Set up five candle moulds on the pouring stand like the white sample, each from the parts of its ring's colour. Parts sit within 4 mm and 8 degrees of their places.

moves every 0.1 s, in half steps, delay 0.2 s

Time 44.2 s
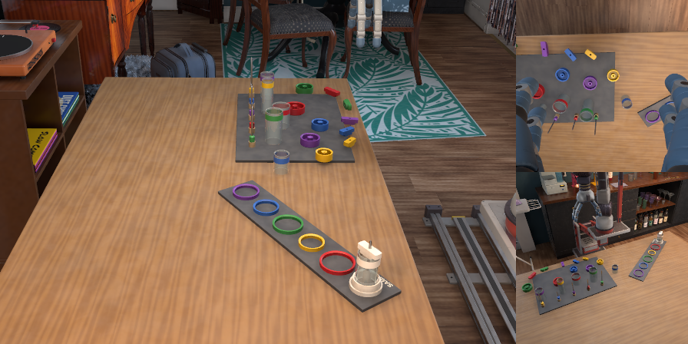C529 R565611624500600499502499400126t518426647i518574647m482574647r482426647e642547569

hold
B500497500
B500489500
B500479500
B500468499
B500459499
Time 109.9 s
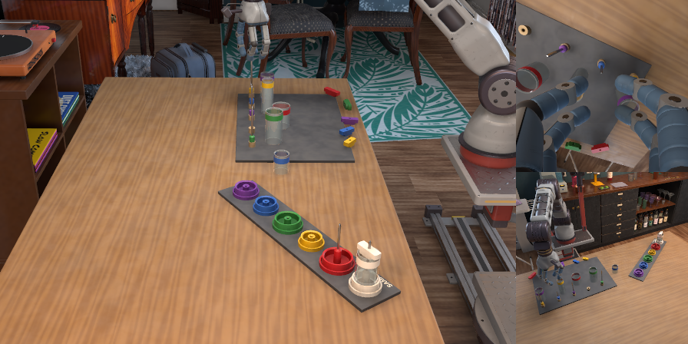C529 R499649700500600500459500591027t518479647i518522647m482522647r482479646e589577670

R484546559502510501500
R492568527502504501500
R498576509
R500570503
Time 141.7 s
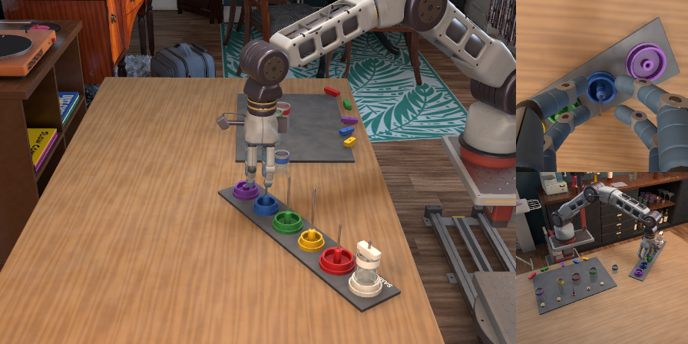C529 R505668555498600499493501600026t518479647i518521647m482521647r482478646e588587602

R493470599501500498500
R492478603
R492482606
R491486608
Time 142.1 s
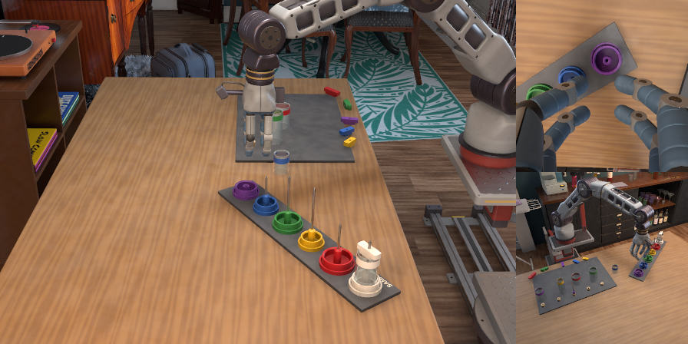C529 R504658574498600499493501600026t518479647i518521647m482521647r482478646e591577615

R492488606501500498500
R491490605
R491492605
R492494606
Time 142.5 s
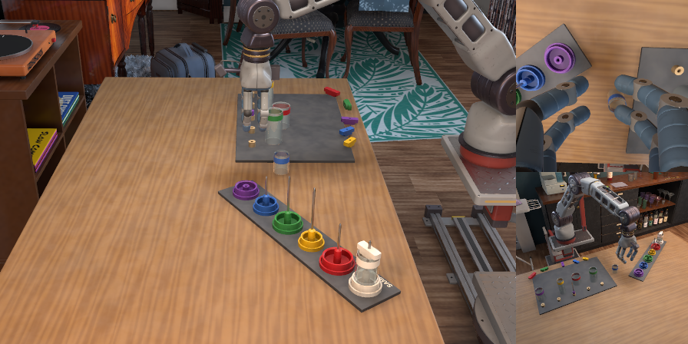C529 R502655595499600499493501600026t518479647i518521647m482521647r482478646e592573623

R491496608
R491498608501500498500
R492500606
R491500605
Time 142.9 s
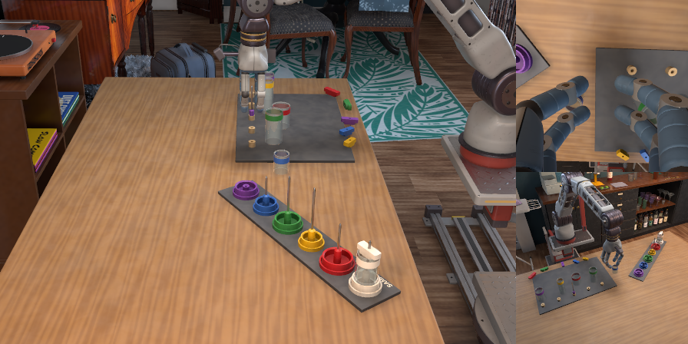C529 R501653618499600499493501600026t518479647i518521647m482521647r482478646e593570634

R489502607503500500500
R491506608
R492510606
R492514606
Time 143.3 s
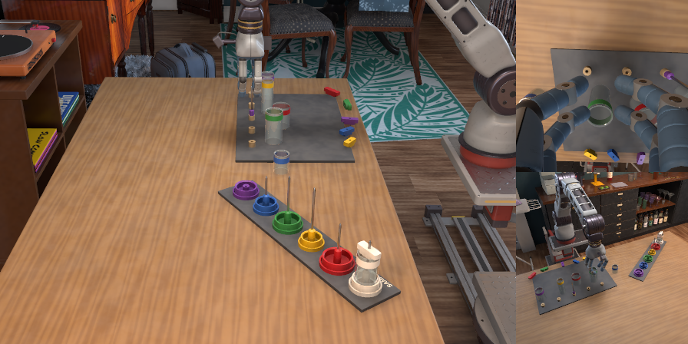C529 R499654641499600499493500600026t518479647i518521647m482521647r482478646e592570643

R491526598
R493538586
R494552562
R496562530
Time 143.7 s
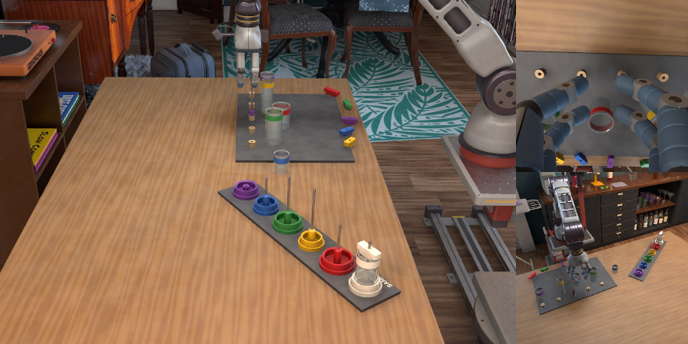C529 R497657664500600500493500600026t518479647i518521647m482521647r482478646e589573653

R499556507
R500540500
R500520500
R500508500
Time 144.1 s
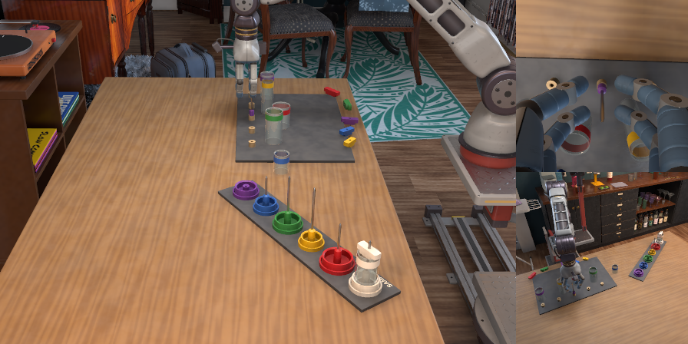C529 R496670672500600500493500600026t518479647i518521647m482521647r482478646e585578658

hold
hold
hold
R498502499t500504500i500497500m500496500r500503500
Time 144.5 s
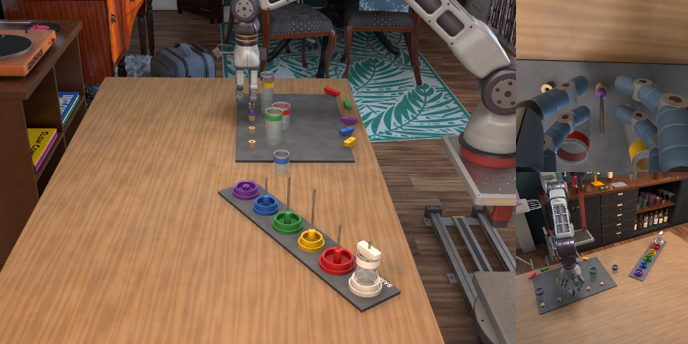C529 R496672673499600500493500600026t518479647i518521647m482521647r482478646e585578658

R498506499t500505500i500495500m500495500r500505500
R498510499t500505500m500495500
R498512499t500505500i500495500m500495500r500505500
R498512499t500505500i500495500m500495500r500505500
R498512499t500505500i500495500m500495500r500505500
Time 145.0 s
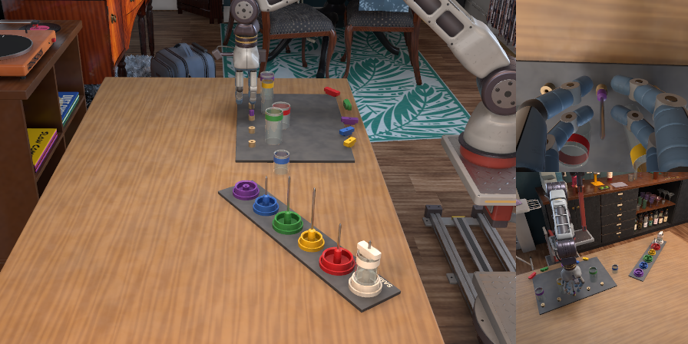C529 R496674672499600500493500600015t518485647i518516647m482516647r482483646e584578658

R500510500t500505500i500495500m500495500r500505500
Rt500505500i500495500m500495500r500505500
Rt500505500i500495500m500495500r500505500
Rt500505500i500495500m500495500r500505500
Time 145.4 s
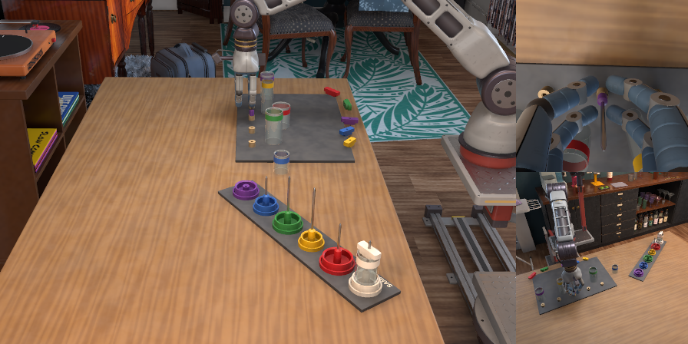C529 R496676672499600500493500600003t518491647i518511647m482510647r482489647e584579658

Rt500501500i500497500m500499500r500501500
Rt500503498i500494497m500493497r500506497
Rt500509495i500487493m500486493r500514493
Rt500511494i500485492m500483491r500516492
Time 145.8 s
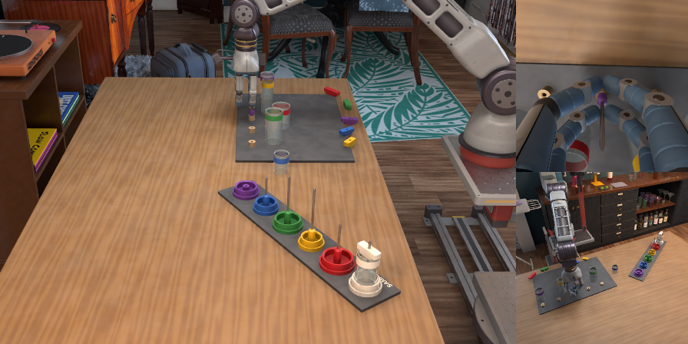C529 R496675672499600500493500600000t518494647i518508647m482509647r482490647e584579658

Rt500503498i500496498m500494497r500505497
R500496500t500502499i500497499m500496498r500504498
R500486500t500501499i500498498
R501474493
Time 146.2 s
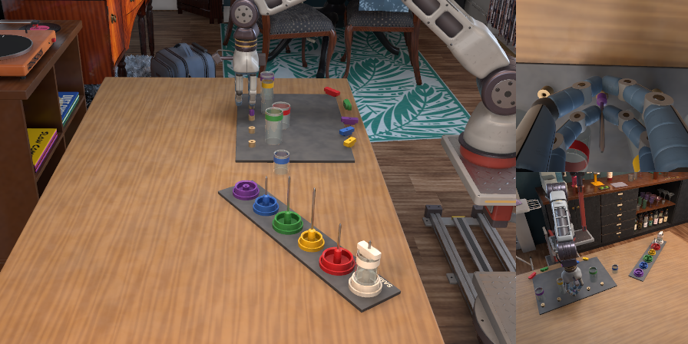C529 R496675672499600500493500600000t518494646i518507646m482508646r482491646e584579658

R499466482
R500466459i500497499
R499474428
R497482403
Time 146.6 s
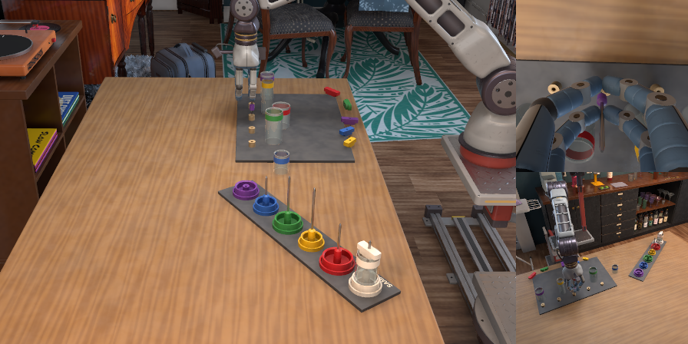C529 R496669668499600500493500600000t518494646i518507645m482508646r482491646e586577655

R498488393
R499490392
R499492392
R498492393500500500500
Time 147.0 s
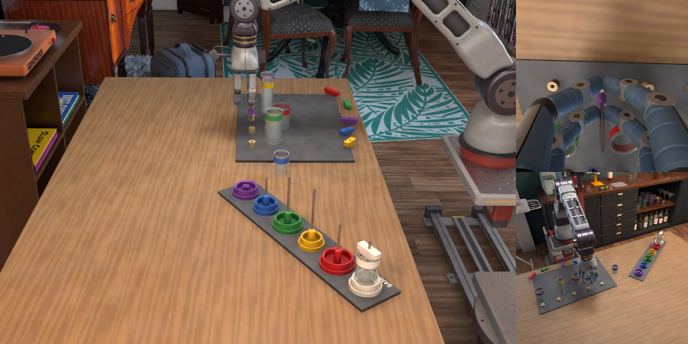C529 R495666649499600500493500600000t518494646i518507646m482508646r482491646e586575648

R499494395t500503499i500496499
R499494395
R498494393
R499496392500500500500
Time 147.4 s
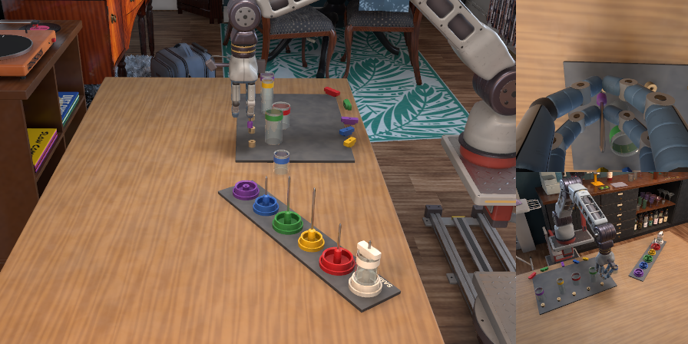C529 R495664625500600501493499600000t518494646i518507646m482508646r482491646e586576637

R499498392
R498498393
R498500393t500502499
R499500395499500502500i500497498
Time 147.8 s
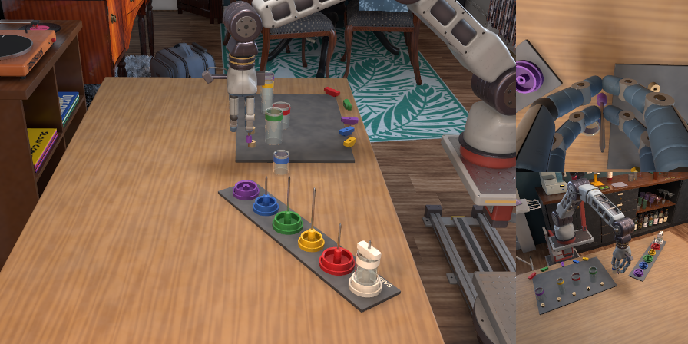C529 R495663602500600501493499600000t518494646i518507646m482508646r482491646e585579626

R499502395
R499508405
R498518422500500500500i500497499
R500522449
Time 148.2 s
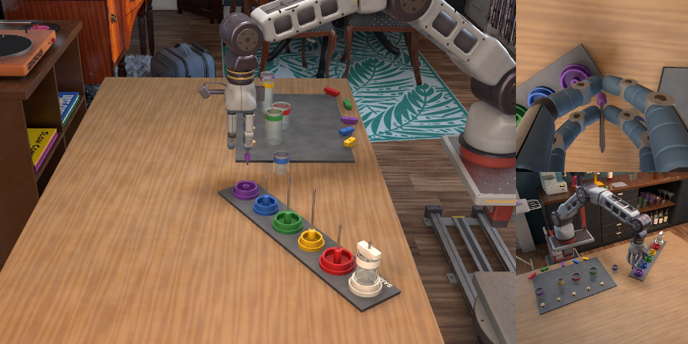C529 R495664579499600501493499600000t518494646i518507646m482508646r482491646e583585615

R499524476
R498518496i500496499
hold
hold
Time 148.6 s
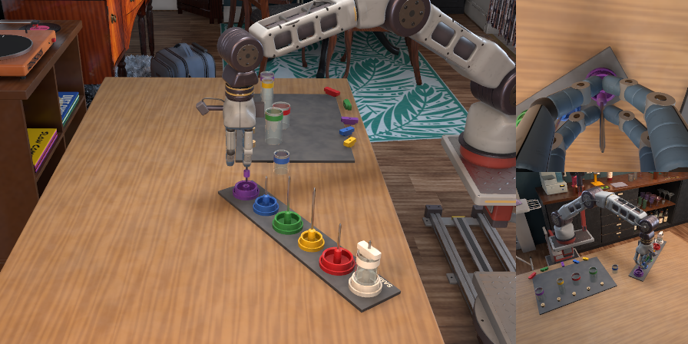C529 R494668570499600502493498600000t518494646i518507646m482508646r482491646e581592608

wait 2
R500502500
R500506500
R500508500
R500510500
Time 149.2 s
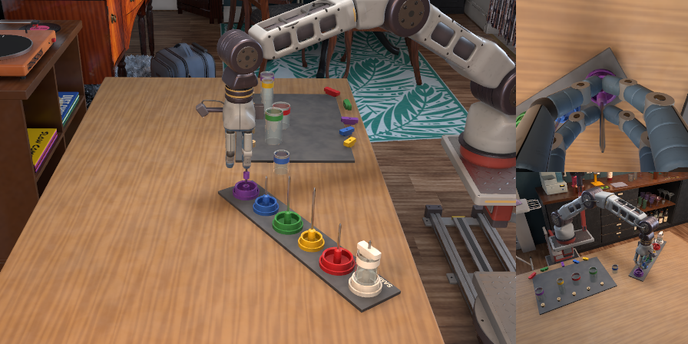C529 R494669570499600501493499600000t518494646i518507646m482508646r482491646e580592608

R500510500
R500510500
R500508500
R498508499
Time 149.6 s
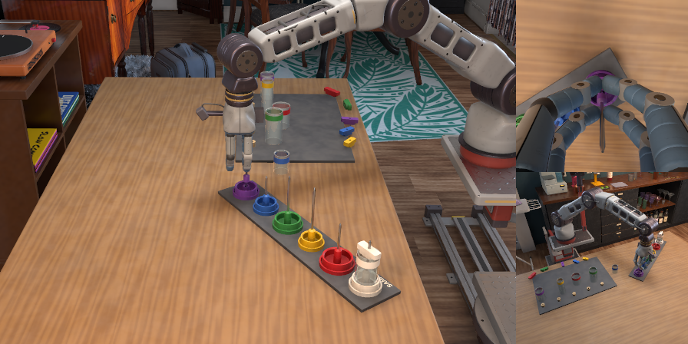C529 R494671570499600501493499600000t518494646i518507646m482508646r482491646e580593608

R500508500
R500510500
R500506500
R500504500
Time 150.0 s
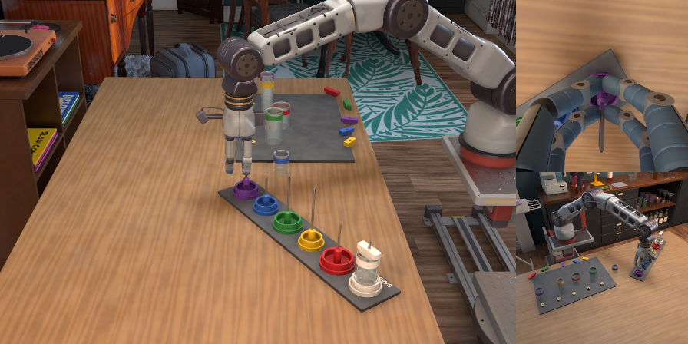C529 R494673570499600501493499600000t518494646i518507646m482508646r482491646e580593608

hold
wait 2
Rt500500499i500499499m500498499r500502499
R500498500t500487502i500512501m500511501r500489501
R500496500t500472502i500529501m500527501r500474501
